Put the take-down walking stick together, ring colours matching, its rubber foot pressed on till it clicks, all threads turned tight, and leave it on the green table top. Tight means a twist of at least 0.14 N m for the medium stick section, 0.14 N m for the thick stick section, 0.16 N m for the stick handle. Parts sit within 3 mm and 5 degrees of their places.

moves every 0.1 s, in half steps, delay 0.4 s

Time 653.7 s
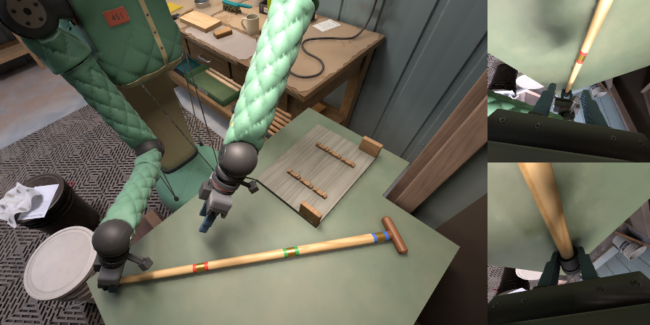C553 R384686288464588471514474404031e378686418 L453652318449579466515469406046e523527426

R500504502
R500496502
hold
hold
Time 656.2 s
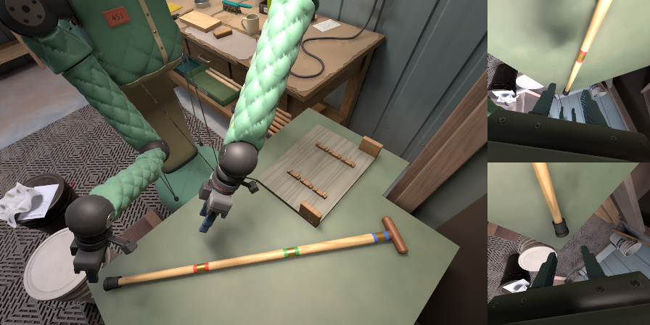C553 R384660291464589471514474404044e386682411 L453652318449579466515469406046e523528426

hold
hold
hold
hold
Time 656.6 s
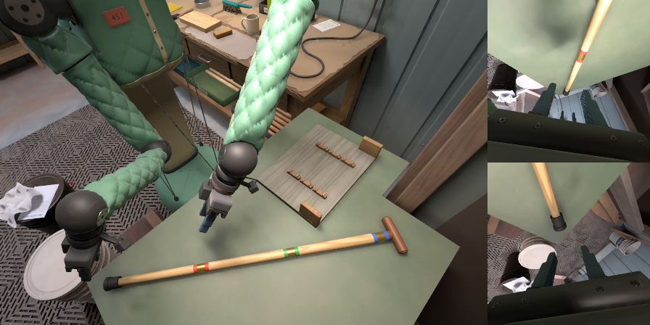C553 R382657291464589471514474404044e389681409 L453652318449579466515469406046e523527426

hold
hold
hold
hold
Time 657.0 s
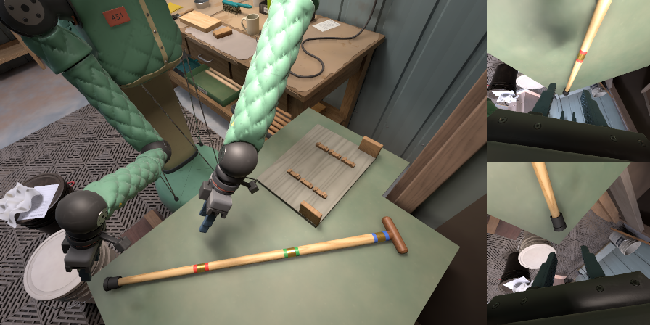C553 R382657291464589471514474404044e389681409 L453652318449579466515469406046e523527426

hold
